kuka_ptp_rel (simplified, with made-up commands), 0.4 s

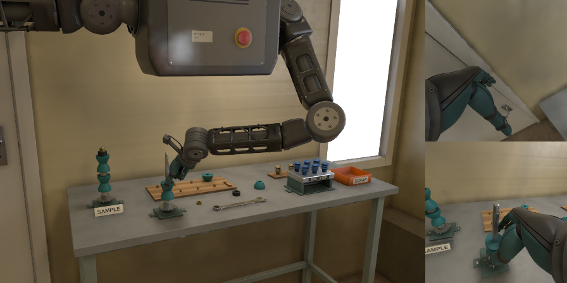R joints -35 12 -55 112 -64 -58 111, 201 43 107, 25 43 -87, 87 -50 0, 39, tips 15 10 124, 15 84 126, 6 44 71, -10 40 64. L joints 19 85 14 115 84 -88 24, 456 444 598, 0 0 -100, -100 0 0, 96, tips 15 12 123, 21 -106 124, 4 -106 125, -13 -107 122. Torso joints 564. Base. Camera -863 361 509, 89 -40 -23, -41 -91 1

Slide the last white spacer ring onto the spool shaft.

R: PTP_REL {A1 -3.68, A2 1.99, A3 1.33, A4 6.07, A5 -1.29, A6 -2.90, A7 0.76}
R: GRIP(38.7)
L: PTP_REL {A1 0.00, A2 0.02, A3 -0.04, A4 0.02, A5 0.01, A6 0.05, A7 0.04}
